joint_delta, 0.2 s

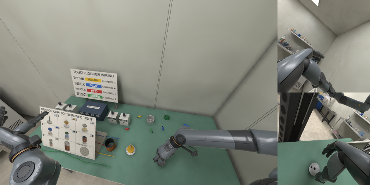R joints 32 77 -76 124 96 -39 -73, 315 -185 80, 0 2 -100, -29 96 2, 64, tips 17 6 123, 27 87 125, 6 88 124, -13 41 66. L joints -34 15 -1 137 -78 -43 154, 429 386 469, 99 12 -3, 10 -92 -38, 96, tips 17 13 122, 29 -106 123, 6 -107 125, -18 -107 121. Torso joints 793. Base. Camera 134 -12 777, 75 -10 -65, -13 -99 0

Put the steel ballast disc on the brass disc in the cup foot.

R495500498498495508505501t500500500i500500500m500500500r500500500 L500500500500500500501500 B500500500
